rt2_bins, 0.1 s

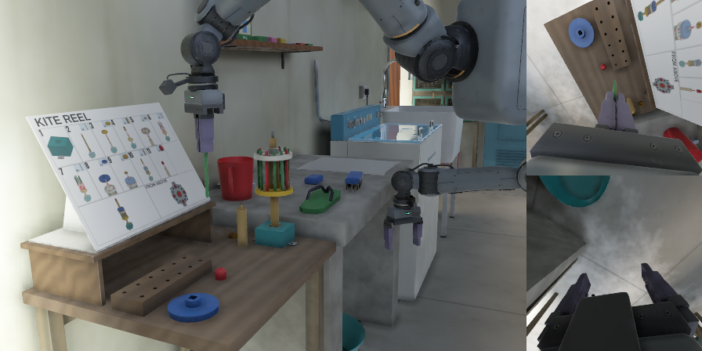R 388 51 598, 0 0 -100, 0 -100 0, 94. L 159 719 992, 0 1 -100, 97 25 0, 7. Base. Camera -897 925 1147, 93 -30 -21, -31 -95 -3

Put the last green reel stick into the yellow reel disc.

0 128 128 128 128 128 128 0 139 115 136 128 128 128 254 128 128 128
